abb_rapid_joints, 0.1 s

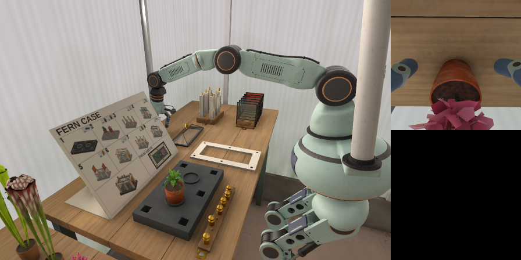R joints 0 64 40 0 60 -60, 705 0 40, 13 0 -99, 50 86 7, 100, tips 0 -58 147, 50 29 147, -50 29 147. Torso joints 250. Base. Camera 99 879 504, 37 -83 -42, -92 -40 -2
MoveAbsJ [0.0,63.8,39.8,-0.2,59.6,-59.7], vmax, fine, tool0;
g_MoveTo 99.9;
Set_thumb [0.0,-58.0,146.9];
Set_index [50.2,29.1,146.5];
Set_middle [-50.0,29.1,146.8];
Set_torso [250.1];
Set_base [0.0,0.0,0.0];

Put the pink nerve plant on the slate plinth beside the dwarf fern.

MoveAbsJ [0.0,63.6,40.2,-0.2,59.3,-59.7], vmax, fine, tool0;
g_MoveTo 100.5;
Set_thumb [0.0,-58.2,146.9];
Set_index [50.5,29.2,146.5];
Set_middle [-50.9,29.0,146.4];
Set_base [-0.1,0.0,0.0];
